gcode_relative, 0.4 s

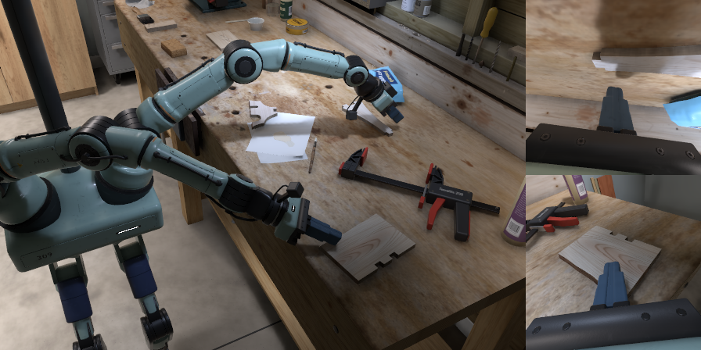R 419 460 37, 54 74 -40, 81 -59 0, 0. L 100 887 43, 16 68 -72, -97 23 0, 0. Camera 964 23 744, -70 35 -62, 44 90 0

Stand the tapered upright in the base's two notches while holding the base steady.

T2 G91 G1 X1.2 Y-5.9 Z-18.8 A0.1 B0.0 C0.5 S0.0
